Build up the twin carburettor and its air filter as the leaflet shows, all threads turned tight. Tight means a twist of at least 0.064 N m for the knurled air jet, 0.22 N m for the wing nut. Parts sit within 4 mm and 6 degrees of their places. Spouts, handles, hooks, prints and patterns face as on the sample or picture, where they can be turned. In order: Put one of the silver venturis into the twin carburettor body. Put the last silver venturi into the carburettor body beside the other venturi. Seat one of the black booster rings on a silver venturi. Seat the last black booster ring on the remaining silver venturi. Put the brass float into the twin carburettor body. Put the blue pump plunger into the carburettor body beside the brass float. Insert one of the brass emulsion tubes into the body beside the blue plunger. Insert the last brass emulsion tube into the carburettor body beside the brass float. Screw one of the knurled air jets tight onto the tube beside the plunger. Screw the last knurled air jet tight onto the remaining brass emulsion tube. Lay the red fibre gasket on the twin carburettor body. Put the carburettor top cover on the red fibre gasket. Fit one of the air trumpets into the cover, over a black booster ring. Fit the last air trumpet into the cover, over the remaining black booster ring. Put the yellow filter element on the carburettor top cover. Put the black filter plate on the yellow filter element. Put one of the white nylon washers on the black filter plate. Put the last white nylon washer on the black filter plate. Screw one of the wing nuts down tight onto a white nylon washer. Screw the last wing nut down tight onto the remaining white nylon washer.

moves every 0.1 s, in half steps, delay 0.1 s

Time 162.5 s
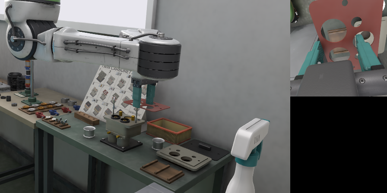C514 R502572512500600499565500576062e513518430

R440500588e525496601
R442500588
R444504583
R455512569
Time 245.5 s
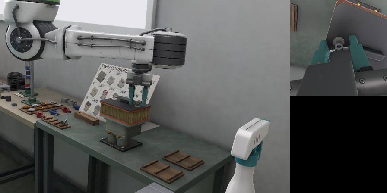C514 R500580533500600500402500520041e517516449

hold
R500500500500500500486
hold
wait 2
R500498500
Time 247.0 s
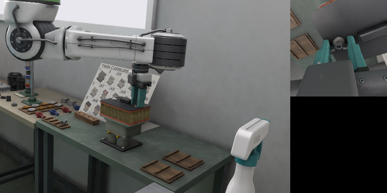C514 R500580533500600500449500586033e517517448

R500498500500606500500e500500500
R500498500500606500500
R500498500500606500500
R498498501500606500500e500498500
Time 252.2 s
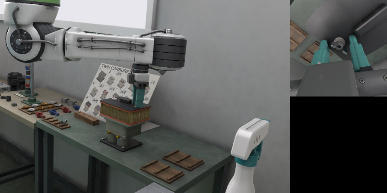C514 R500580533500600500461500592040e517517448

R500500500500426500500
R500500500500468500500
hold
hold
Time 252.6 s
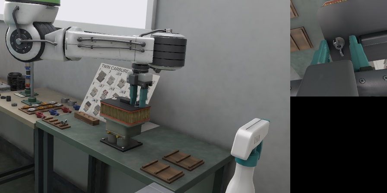C514 R500580533500600500426500567040e517517449

R500500500500500500469
hold
hold
hold
hold
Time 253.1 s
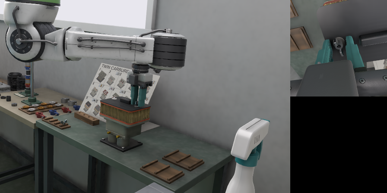C514 R500580533500600500426500567024e517517449

hold
R499498498
hold
R499498498500504500500
R499498498500536500490e500496500
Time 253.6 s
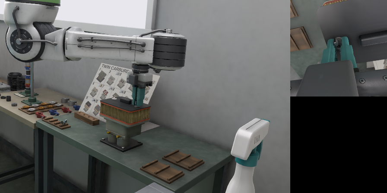C514 R500580533500600500426500567013e517517449

R499498498500580500500
R500498500500606500500e499498498
R500498500500612500500
R498498501500610500500
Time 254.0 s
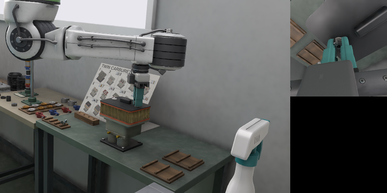C514 R500580533500600500475500597013e517517448

R498498501500612500500e500500500
R498498501500612500500
R500498500500612500500
R500498500500612500500e500500500
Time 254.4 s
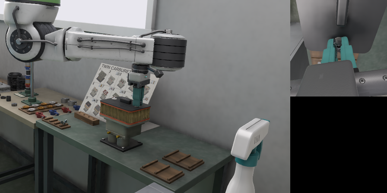C514 R500580533500600500553500585013e517518448

R500498500500612500500
R498498501500612500500
R499498503500612500500e502500499
R501498502500612500500
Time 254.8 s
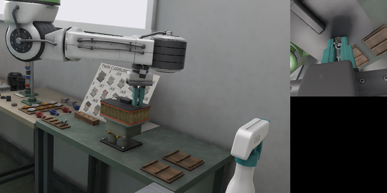C514 R500580533500600500598500520013e517519448

R501498502500612500500
R501498502500612500500e501500502
R501498502500612500500
R501498502500612500500
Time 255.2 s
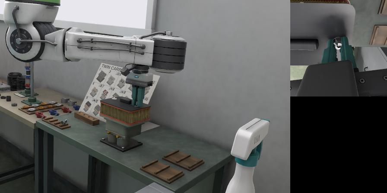C514 R500580533499600500582500443013e517519448

R501498502500612500500
R501498502499612498500e501498502
R503498501499612498500
R503498501500612500500
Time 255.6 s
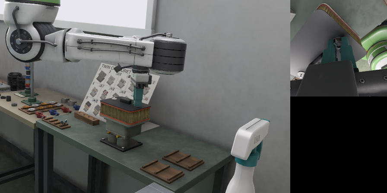C514 R500580533500600500505500400013e517520448

R502498499500608500500e499504498
R502498499499574498500
R502498499499532498500
hold
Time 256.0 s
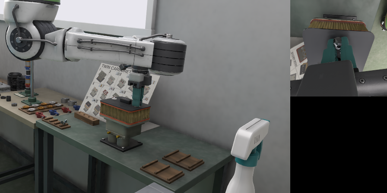C514 R500580533500600500454500411012e517520448

hold
R502498499500500500528
hold
hold
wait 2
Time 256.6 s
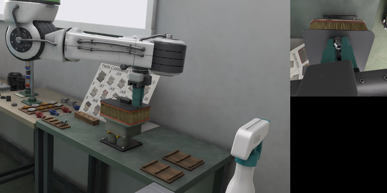C514 R500580533500600500453500412019e517521448

hold
hold
hold
R498500501500496500500
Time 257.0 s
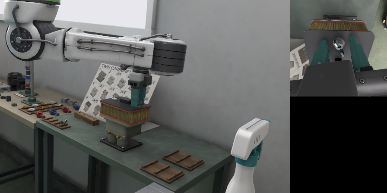C514 R500580533500600500453500412040e517521448

R498500501500462500500
R500500500500420500500e501492502
R500500500500394500500
R499498498500386500500
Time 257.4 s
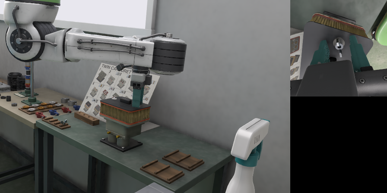C514 R500581533500600500489500401040e517520448

R500498500500386500500e500494500
R500500500500386500500
R500500500500386500500
R499500498500386500500e500498500
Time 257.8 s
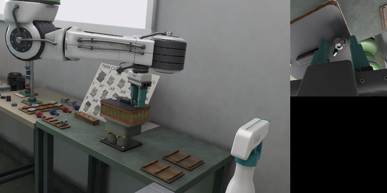C514 R500580533500600500573500432040e517520449

R500498500500386500500
R500498500500386500500e501492502
R500500500500386500500
R500500500500386500500e500494500
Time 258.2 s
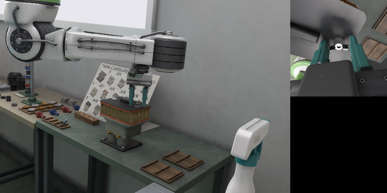C514 R500580533500600500600500498040e517519449

R500500500500386500500
R500498500500384500500
R500498500500384500500e500496500
R500500500500386500500
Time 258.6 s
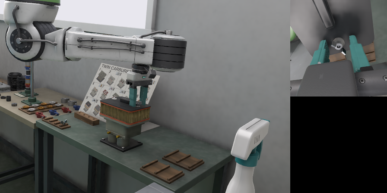C514 R500580533500600500568500573040e517518449

R500500500500386500500e501494496
R500500500500386500500
R499498498500386500500
R500498500500386500500e500496500
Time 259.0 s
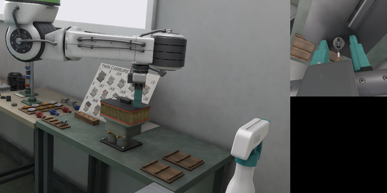C514 R500580533500600500492500600040e517517449

R500498500500386500500
R500500500500386500500e500492500
R500500500500386500500
R500498500500388500500
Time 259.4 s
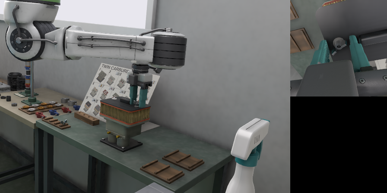C514 R500580533500600500421500562040e517517449

R498500501500422500500
hold
R500500500501494502500
hold
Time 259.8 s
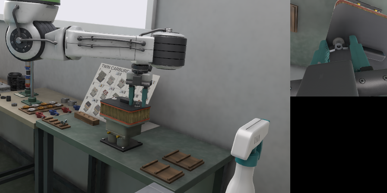C514 R500580533500600500402500521040e517517449

hold
R500498500500500500486
hold
hold
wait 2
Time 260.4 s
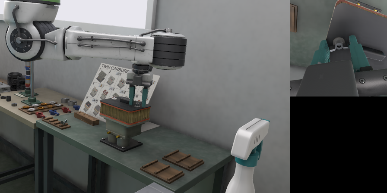C514 R500580533499600500402500521035e517517449

hold
R500500500499516498500
R500500500499556498500e501496497
R499500498500590500490
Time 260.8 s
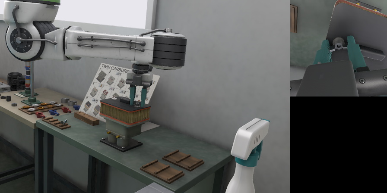C514 R500580533500600500403500525033e517517449

R499500498500604500500e499500498
R499500498500604500500
R500500500500604500500e500502500
R500500500500606500500
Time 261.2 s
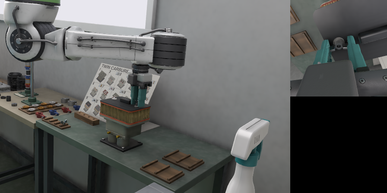C514 R500580533500600500450500586033e517517448

R500500500500606500500e500502500
R500500500500606500500
R500500500500606500500e500498500
R498500501500606500500
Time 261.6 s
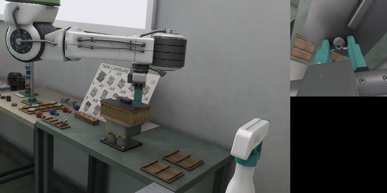C514 R500580533500600500515500599033e517518448

R498500501500606500500
R498500501500606500500e500502500
R500500500500604500500
R500500500500604500500
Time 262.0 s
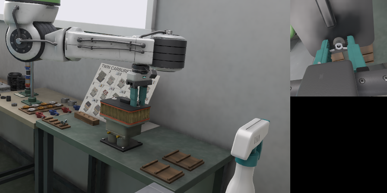C514 R500580533500600500579500561033e517518448

R501500502500606500500e500502500
R501500502500606500500
R501500502500606500500
R501500502500606500500e501502502
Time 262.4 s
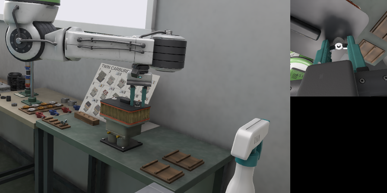C514 R500580533500600499599500489033e517518448

R501500502502606499500
R501500502502606499500
R501500502500606500500
R501500502500606500500e500502500
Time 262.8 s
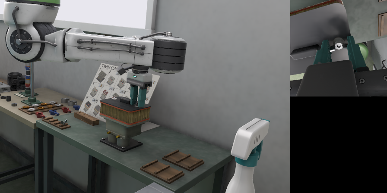C514 R500580533500600500564500423033e517520448

R501500502500606500500
R503500501499606498500e501498502
R502500499499606498500
R502500499500590500500
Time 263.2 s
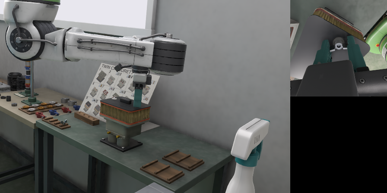C514 R500580533499600500492500400033e517520448

R502500499500550500500
hold
hold
R502500499500500500510
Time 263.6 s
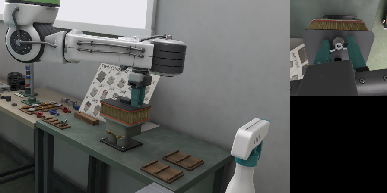C514 R500580533499600500453500412033e517521448

R502500499500500500507
hold
hold
hold
hold
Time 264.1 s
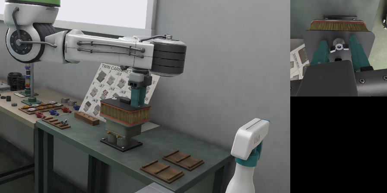C514 R500581533499600500452500412040e517521448

R498498501499496498500
R498498501499462498500
R500500500500420500500e500494500
R500500500501396502500
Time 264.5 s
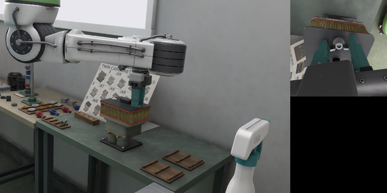C514 R500580533500600500470500405040e517521448

R500500500500390500500e500494500
R499500498500388500500
R499498498500388500500e500494500
R500500500500388500500
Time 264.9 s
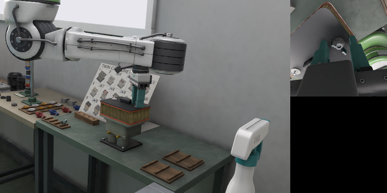C514 R500580533500600500547500412040e517520448

R500500500500388500500e501490502
R500500500500388500500
R500498500500388500500
R498498501500388500500
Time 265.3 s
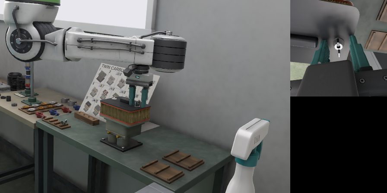C514 R500581533500600500597500474040e517519448

R498500501500388500500e500492500
R500500500500388500500
R500500500500388500500
R500500500500390500500e500498500
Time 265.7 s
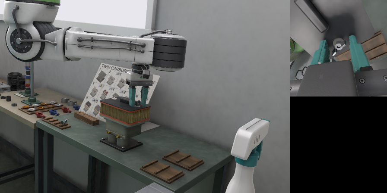C514 R500581533500600500585500552040e517518449

R500498500500390500500
R499498498500388500500
R500498500500388500500e500494500
R500500500502388499500
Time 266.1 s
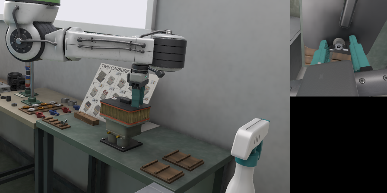C514 R500580533500600500521500598040e517518449

R500500500502388499500
R500500500500388500500e500494500
R500498500500392500500
R500498500500424500500
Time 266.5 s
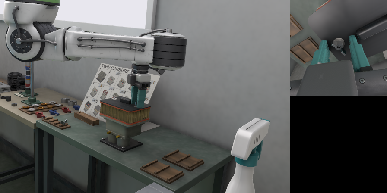C514 R500581533500600500443500582040e517517448

hold
R500500500500494500500
hold
hold
R500498500500500500469
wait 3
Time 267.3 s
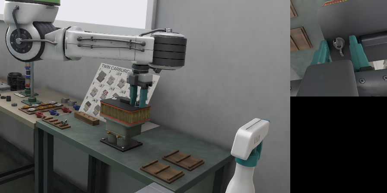C514 R500580533500600500425500567040e517517448

hold
hold
hold
hold
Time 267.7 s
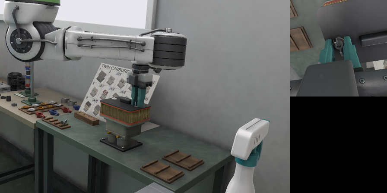C514 R500580533500600500425500567017e517517448

hold
hold
R500500500500516500500
R500500500500558500490
R500500500500594500500e500500500
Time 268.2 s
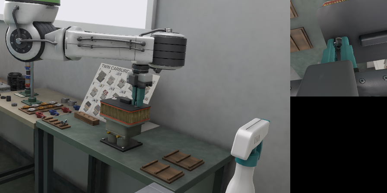C514 R500580533500600500432500573013e517517448

R500500500500610500500
R500500500500612500500e500500500
R500500500500612500500
R500500500500612500500
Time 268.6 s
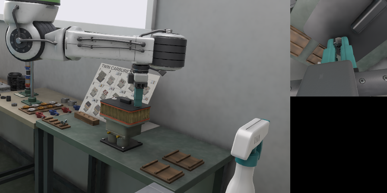C514 R500580533500600500494500600013e517517448

R500500500500612500500e503502501
R500500500500612500500
R500500500500612500500e501500502
R500500500500612500500
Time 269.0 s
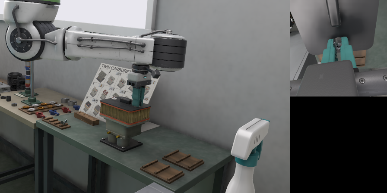C514 R500580533500600500575500566012e517518448

R500500500500612500500
R501500502500612500500e501500502
R501500502500612500500
R501500502500612500500
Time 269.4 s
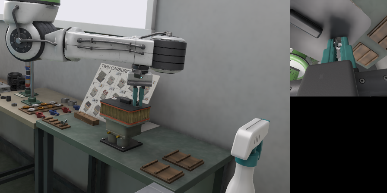C514 R500580533500600500600500491012e517519448

R501500502500612500500e501502502
R501500502500612500500
R501500502500612500500
R501500502500612500500e500506500
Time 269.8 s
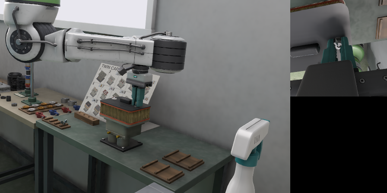C514 R500581533500600500562500421012e517520448

R501500502500612500500
R502500499500612500500e499504498
R502500499500612500500
R502500499500596500500e500498500
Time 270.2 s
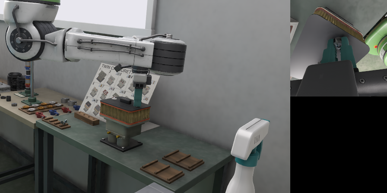C514 R500581533500600500485500401012e517521448

R500500500500554500500
hold
hold
R502500499500500500528
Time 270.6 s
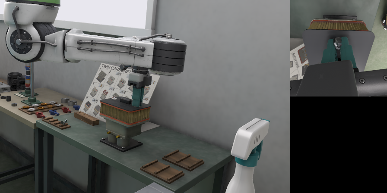C514 R500581533500600500453500412012e517520448

hold
hold
R500500500
hold
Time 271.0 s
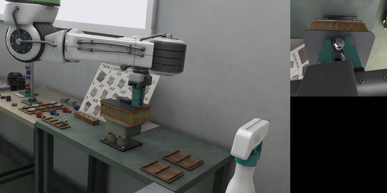C514 R500581533500600500453500412028e517520448

hold
R500500500500496500500
R500500500500462500500
R500500500500420500500
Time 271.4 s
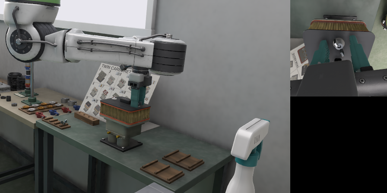C514 R500581533500600500462500407040e517521448

R500498500500394500500e501492502
R500498500500386500500
R499498498500386500500
R500500500500386500500e500498500
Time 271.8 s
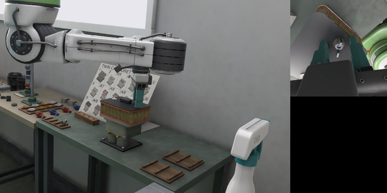C514 R500581533500600500530500405040e517520448

R500500500500386500500
R500500500500386500500e501490502
R497500499500386500500
R500498500500384500500
